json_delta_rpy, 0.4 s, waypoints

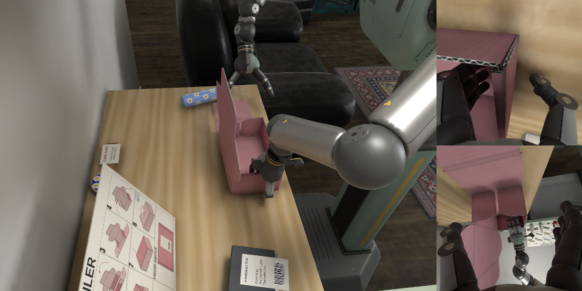R 385 -215 125, 0 72 -70, -100 5 5, 126, tips 0 -86 139, 23 82 142, 0 83 141, -23 81 143. L 392 121 35, 10 -17 -98, -1 98 -17, 65, tips 0 42 145, 23 -41 147, 0 -41 147, -23 -41 146. Base. Camera 618 734 852, -10 -69 -72, -99 11 3

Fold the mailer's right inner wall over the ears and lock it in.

{"right": {"position": {"x": 11.0, "y": -21.0, "z": 11.9}, "rotation": {"roll": -4.9, "pitch": 14.5, "yaw": -15.7}, "grip": 0.95, "thumb": {"thumb_x": 0.0, "thumb_y": 15.8, "thumb_z": 6.1}, "index": {"index_x": 0.0, "index_y": -17.4, "index_z": 4.5}, "middle": {"middle_x": 0.0, "middle_y": -17.4, "middle_z": 5.8}, "ring": {"ring_x": 0.0, "ring_y": -17.8, "ring_z": 3.8}}, "left": {"position": {"x": -1.5, "y": -8.5, "z": -1.7}, "rotation": {"roll": 6.9, "pitch": 1.4, "yaw": 0.5}, "thumb": {"thumb_x": 0.0, "thumb_y": 0.1, "thumb_z": 0.1}, "index": {"index_x": 0.0, "index_y": -0.6, "index_z": -0.2}, "middle": {"middle_x": 0.0, "middle_y": -0.4, "middle_z": 0.0}, "ring": {"ring_x": 0.0, "ring_y": -0.1, "ring_z": 0.3}}, "base": {"forward": -0.3, "left": -0.1, "turn_left": 0.0}}
